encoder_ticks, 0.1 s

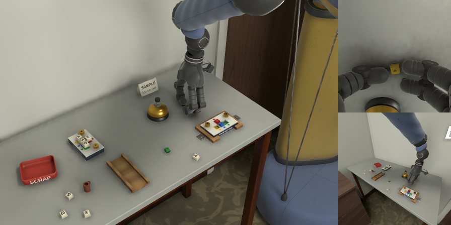R joints 90 34 131 128 56 -32 93, 178 -668 9, 6 -12 -99, 93 36 2, 17, tips 0 -20 159, 15 19 160, -15 19 160. Torso joints 815. Camera 1293 -825 919, -77 7 -64, 9 100 0
3071,2440,3539,3504,2688,1684,3110,17,0,-20,159,15,19,160,-15,19,160,815

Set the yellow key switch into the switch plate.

3071,2440,3539,3504,2688,1684,3110,11,0,-15,159,15,14,160,-15,14,160,815
